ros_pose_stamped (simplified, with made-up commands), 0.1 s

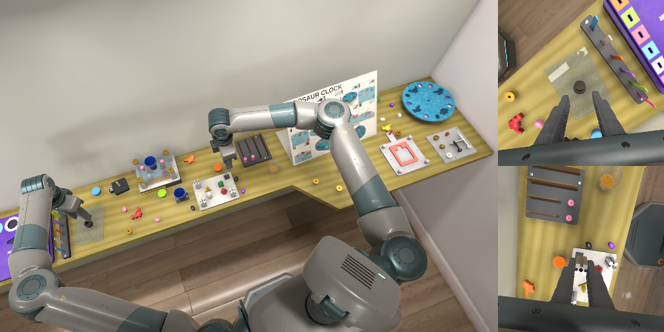R 631 17 983, -1 0 -100, -100 5 1, 19. L 671 587 934, 0 0 -100, 55 83 0, 42. Base. Camera 61 143 2041, 44 -16 -88, -40 -92 -3
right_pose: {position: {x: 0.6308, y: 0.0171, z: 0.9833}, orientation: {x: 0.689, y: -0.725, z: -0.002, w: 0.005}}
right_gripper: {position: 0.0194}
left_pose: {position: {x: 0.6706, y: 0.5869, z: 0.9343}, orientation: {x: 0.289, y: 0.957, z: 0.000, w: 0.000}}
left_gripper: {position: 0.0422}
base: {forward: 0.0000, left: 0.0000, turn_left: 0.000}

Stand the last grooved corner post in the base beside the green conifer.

right_pose: {position: {x: 0.6333, y: 0.0326, z: 0.9728}, orientation: {x: 0.686, y: -0.727, z: -0.003, w: 0.001}}
right_gripper: {position: 0.0004}
left_pose: {position: {x: 0.6704, y: 0.5864, z: 0.9345}, orientation: {x: 0.289, y: 0.957, z: -0.001, w: 0.000}}
